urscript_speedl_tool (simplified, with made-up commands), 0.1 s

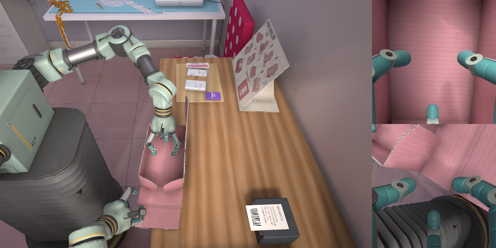R -168 754 321, 23 66 71, -16 75 -64, 50, tips 0 -33 146, 29 16 146, -29 16 146. L -75 736 523, -1 94 -35, -87 -18 -46, 85, tips 0 40 146, 34 -20 146, -61 -37 146. Base. Camera 1586, 1 75 66, 100 -1 0

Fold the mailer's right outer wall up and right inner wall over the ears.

right: speedl(in_tool([-0.060, 0.036, 0.011, 0.33, 0.53, 0.31]), a=5)
right: rq_move(165)
right: set_thumb([0.000, 0.000, 0.000])
right: set_index([0.000, 0.000, 0.000])
right: set_middle([0.000, 0.000, 0.000])
left: speedl(in_tool([0.110, 0.058, -0.031, 0.20, -0.28, 0.08]), a=5)
left: rq_move(134)
left: set_thumb([0.000, 0.000, 0.000])
left: set_index([0.000, 0.000, 0.000])
left: set_middle([0.043, 0.031, -0.005])
set_base([0.000, 0.000, 0.00])
